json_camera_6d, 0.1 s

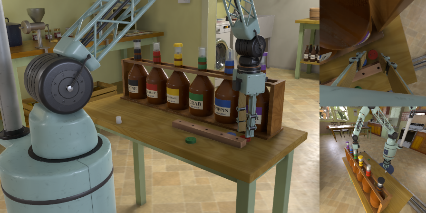R 352 90 1394, 3 95 32, 26 30 -92, 54. Camera 586, -3 -95 -32
{"arm": {"position": [0.352, 0.090, 1.394], "rotation": [0.966, -0.108, 0.234, 0.256, 0.303, -0.918], "gripper": 0.054}}

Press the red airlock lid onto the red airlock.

{"arm": {"position": [0.352, 0.093, 1.395], "rotation": [0.966, -0.108, 0.234, 0.256, 0.303, -0.918], "gripper": 0.054}}
